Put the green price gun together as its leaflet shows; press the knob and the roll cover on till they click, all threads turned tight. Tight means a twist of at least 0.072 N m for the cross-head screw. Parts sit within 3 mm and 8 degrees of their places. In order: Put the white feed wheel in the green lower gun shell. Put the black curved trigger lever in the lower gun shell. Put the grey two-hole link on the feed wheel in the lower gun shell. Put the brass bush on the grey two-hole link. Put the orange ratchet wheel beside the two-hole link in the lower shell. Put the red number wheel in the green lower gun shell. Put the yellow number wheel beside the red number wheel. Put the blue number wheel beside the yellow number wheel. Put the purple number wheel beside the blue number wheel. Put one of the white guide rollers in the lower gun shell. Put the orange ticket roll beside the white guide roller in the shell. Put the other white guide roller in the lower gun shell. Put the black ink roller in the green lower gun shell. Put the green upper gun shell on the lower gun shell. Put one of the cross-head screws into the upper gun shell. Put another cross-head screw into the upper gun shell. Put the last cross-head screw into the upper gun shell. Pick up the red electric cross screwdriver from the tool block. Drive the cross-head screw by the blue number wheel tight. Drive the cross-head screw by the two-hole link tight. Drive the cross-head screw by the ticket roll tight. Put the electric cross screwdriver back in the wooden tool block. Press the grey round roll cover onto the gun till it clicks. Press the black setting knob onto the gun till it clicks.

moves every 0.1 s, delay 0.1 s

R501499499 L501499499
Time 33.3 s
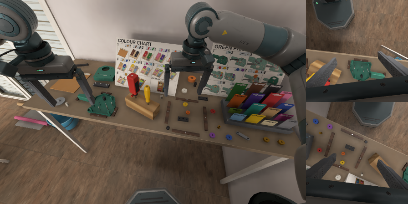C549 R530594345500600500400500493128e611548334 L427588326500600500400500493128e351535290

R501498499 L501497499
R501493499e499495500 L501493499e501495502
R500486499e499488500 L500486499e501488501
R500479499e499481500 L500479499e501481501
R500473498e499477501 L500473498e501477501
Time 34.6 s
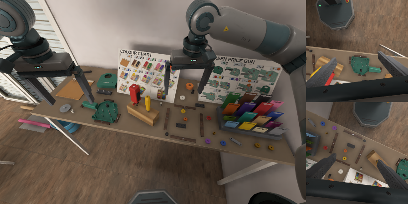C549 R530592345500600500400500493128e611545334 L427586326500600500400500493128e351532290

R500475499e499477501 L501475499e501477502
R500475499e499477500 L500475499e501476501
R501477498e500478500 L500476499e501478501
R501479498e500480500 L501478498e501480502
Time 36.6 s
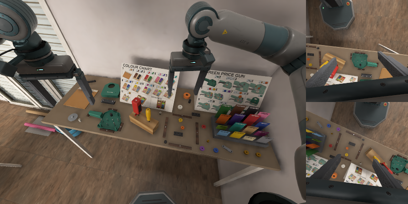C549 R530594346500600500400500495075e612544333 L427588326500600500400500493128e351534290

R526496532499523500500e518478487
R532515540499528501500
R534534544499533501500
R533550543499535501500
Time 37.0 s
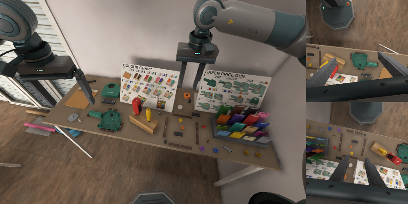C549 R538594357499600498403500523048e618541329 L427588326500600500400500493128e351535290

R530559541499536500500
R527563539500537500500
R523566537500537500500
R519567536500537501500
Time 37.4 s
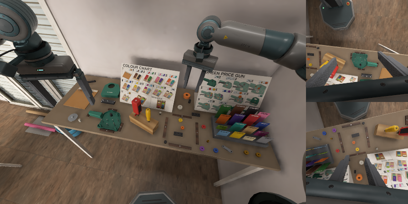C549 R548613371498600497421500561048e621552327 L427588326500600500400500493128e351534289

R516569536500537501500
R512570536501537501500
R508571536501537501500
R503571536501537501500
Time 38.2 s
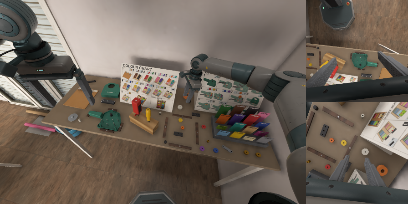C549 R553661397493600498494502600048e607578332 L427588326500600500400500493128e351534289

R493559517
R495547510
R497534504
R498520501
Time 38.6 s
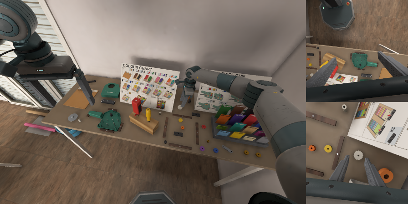C549 R551680403492600499503501600048e598587333 L427588325500600500400500493128e351534289

R499510499
hold
hold
hold
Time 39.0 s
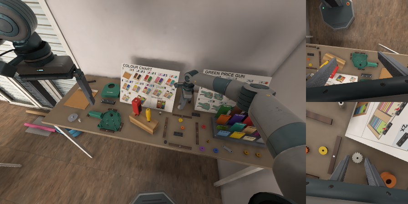C549 R551684403492600500503500600048e596589333 L427588325500600500400500493128e351534289

hold
hold
hold
R500498497
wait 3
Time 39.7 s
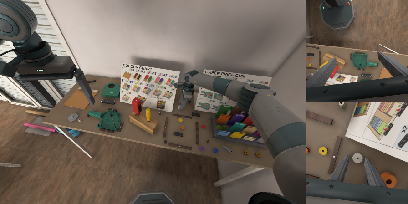C549 R550684403492600500503500600048e597588333 L427588325500600500400500493128e351534289

hold
R500503500500501500500
R499508501
R499511501
R500510500
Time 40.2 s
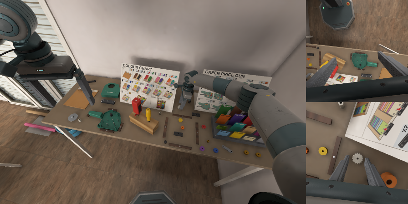C549 R550686403492600500504500600048e595590333 L427588326500600500400500493128e351534289

R501509499
R501507499
R500505499
R500503499
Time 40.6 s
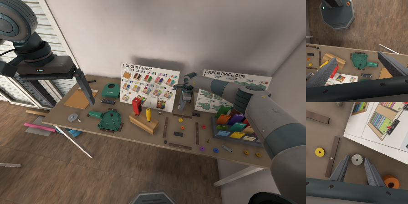C549 R550689403492600500504500600048e594591333 L427588325500600500400500493128e351534289

hold
hold
hold
R501498499500500500460
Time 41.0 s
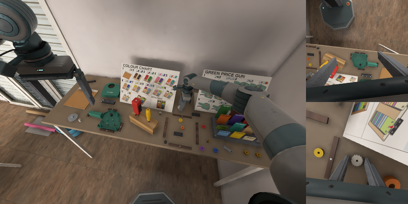C549 R550690403492600500504500600048e593592333 L427588325500600500400500493128e351534289

R501498499500500500460
R501498499500500500460
R500499499500500500490
R500499499500500500490
R500499499500500500490
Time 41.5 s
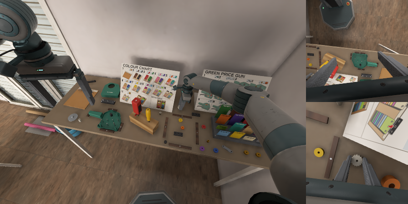C549 R550690404492600500504500600034e593592333 L427588326500600500400500493128e351534289

hold
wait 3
R501486498
R500473497
R499456492
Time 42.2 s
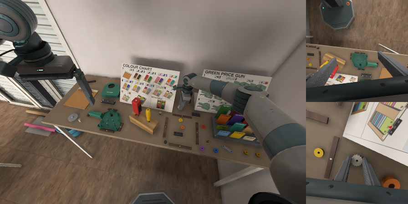C549 R550688403492600500504500600034e595590333 L427588325500600500400500493128e351534289

R495447484500500501500
R491445470
R486450456
R482462444
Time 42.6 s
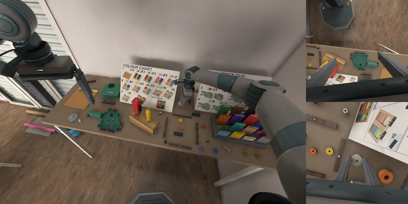C549 R548671398492600501504499600034e607581331 L427588325500600500400500493128e351534289

R480475439
R481492443
R485505452
R490513467
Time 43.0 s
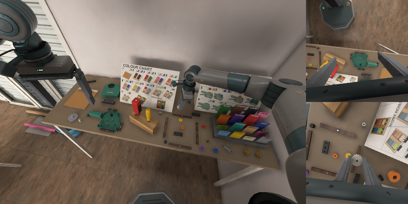C549 R542664379492600502504499600034e614580327 L427588326500600500400500493128e351534290

R494514481
R497510491
hold
hold
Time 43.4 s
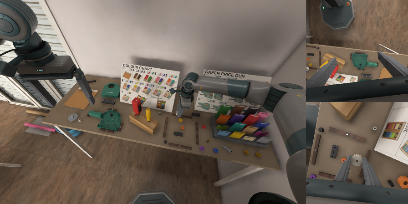C549 R540668373492600500504500600034e615582326 L427588326500600500400500493128e351534290

hold
hold
B501504497
R501499499 B504512493
B507521487
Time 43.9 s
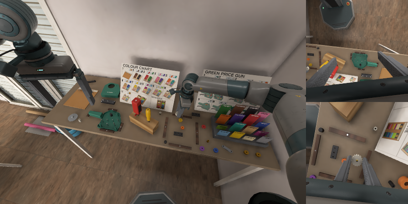C549 R539668373492600500504500600034e613582326 L426588326500600500400500493128e349534291

B510529482
B512537477
B515544473
B517550469
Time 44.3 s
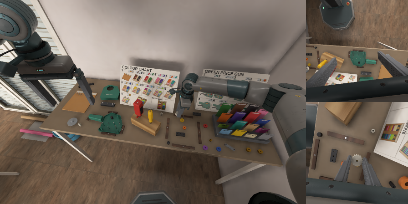C549 R539668373492600500504500600034e612582326 L426588326500600500400500493128e348535292

B519555465
B520559462
B522563460
B523565459
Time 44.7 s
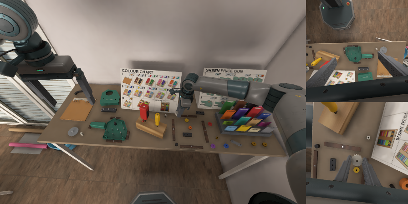C549 R539668373492600500504500600034e612582326 L426588326500600500400500493128e348535293

R499499499 B523566459
B523566459
B522564459
B521562460
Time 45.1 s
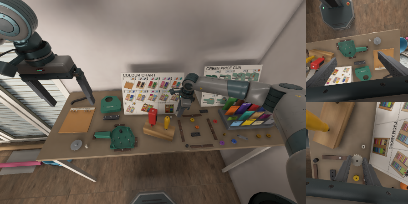C549 R540668373492600500504500600034e613582325 L427588326500600500400500493128e349534293

B520559463
B519554466
B517548470
B514542473
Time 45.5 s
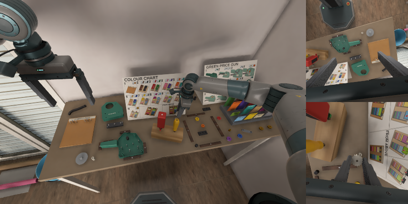C549 R540668372492600500504500600034e614582326 L427588326500600500400500493128e350534292

B512535477
B509528483
B506519488
B503510493
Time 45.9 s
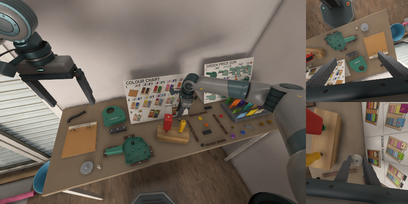C549 R540668372492600500504500600034e616582325 L427588325500600500400500493128e352534290

hold
hold
hold
hold
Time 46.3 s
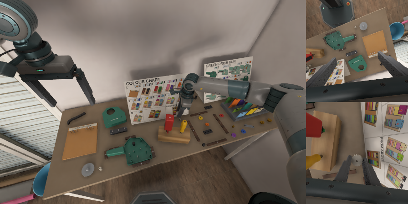C549 R540668372492600500504500600034e615582326 L427588325500600500400500493128e351534290

hold
R492488499500494500500
R484477498500488499500
R466469498500479499500
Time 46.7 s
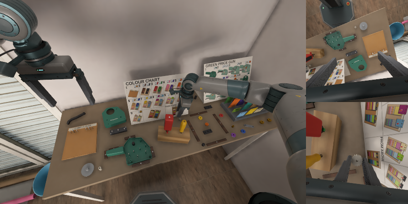C549 R538666372492600500501500600034e614581327 L427588326500600500400500493128e351534289

R449470496500473499500
R433475492500469500500
R426482486500467500500
R427491476500466500500
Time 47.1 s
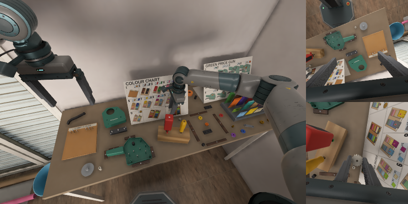C549 R521657371493600498470500595034e599577336 L427588326500600500400500493128e351534290

R431498464500466500500
R441504451500466500500
R450508441500466501500
R459512434499466501500
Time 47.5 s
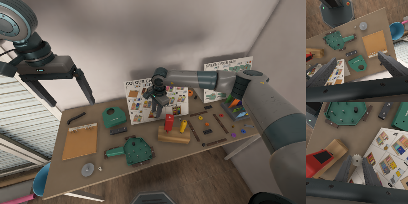C549 R498657358495600495435500576034e583579340 L427588325500600500400500493128e351534289

R464514430499466501500
R468515428499466500500
R470517427499466500500
R473522429500466500500
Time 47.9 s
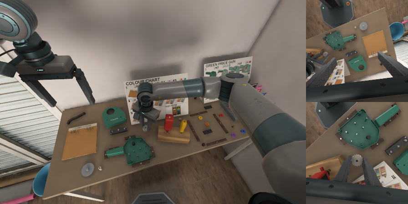C549 R486662335497600493410500544034e570584341 L427588326500600500400500493128e351534290

R476527434500467500500
R483533448500472500500
R489536464499478501500
R495532480499486501500
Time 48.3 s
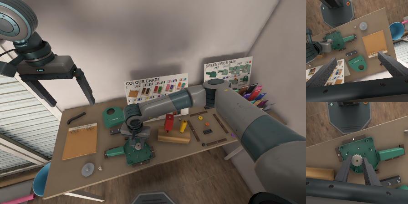C549 R478672315500600493400501508034e559591339 L427588326500600500400500493128e352534290

R499525491
R500514497
R501506499
hold
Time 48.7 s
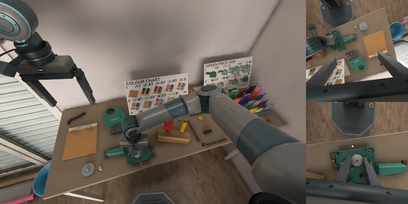C549 R477680311500600492400500499034e558595337 L427588326500600500400500493128e351534290

hold
hold
hold
hold
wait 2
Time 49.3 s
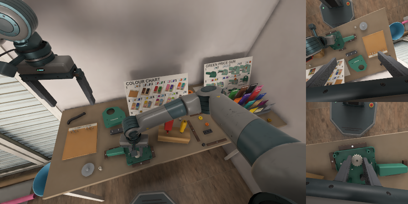C549 R477680311500600492400500500034e558595337 L427588326500600500400500493128e351534290

R502500499
hold
hold
R501499499
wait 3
R500500498500500499500
R500502498
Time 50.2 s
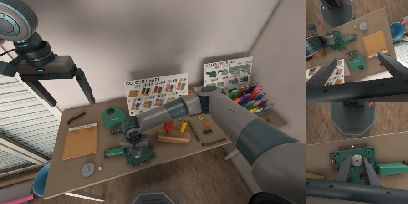C549 R477680311500600492400500500034e558595337 L427588326500600500400500493128e351534290

hold
R501503498
hold
R502502499
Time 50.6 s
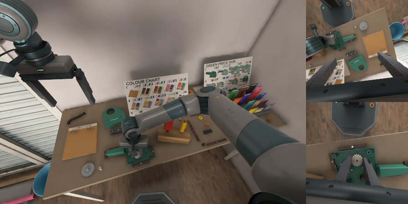C549 R477681311501600492400501500034e557596337 L427588326500600500400500493128e352534290

R501502499
R501503499
R501505499
R501506499
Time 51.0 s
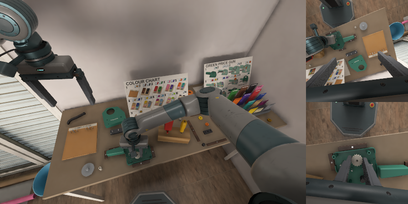C549 R477683311501600492400501500034e557597337 L427588326500600500400500493128e351534290

R501506499
R501506499
R501506499
R501507499
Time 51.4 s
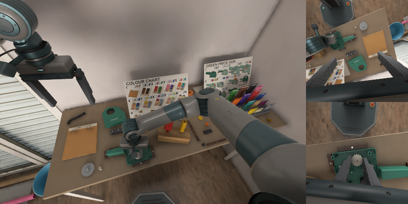C549 R477685311501600492400501500034e557598336 L427588326500600500400500493128e351534290

R501507499
R501506499
R501506499
R501506499
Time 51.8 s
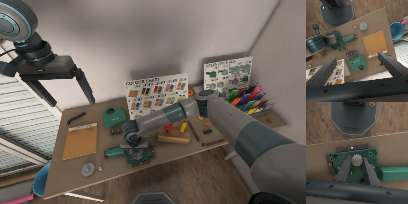C549 R477688311501600492400501500034e557599336 L427588326500600500400500493128e351534290

R501505499
R501503500
hold
hold
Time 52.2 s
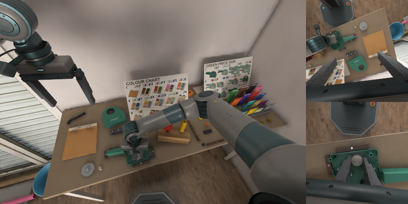C549 R477689311501600492400501500034e557600335 L427588326500600500400500493128e351534290

R501500499501500500510
R501500499501500500506
R501498499 L501498499500500500460
R501488499 L495490504500503500460
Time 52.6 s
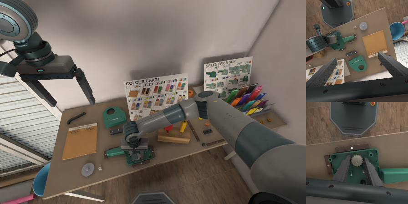C549 R477689311501600493400501500040e557600335 L427588326500600500400500493117e351534290

R501476499 L487483510500506500460
R501465499500500501500 L475487520501510501460
R503460499 L464499528501512501460
R516458501 L457520534500515501477
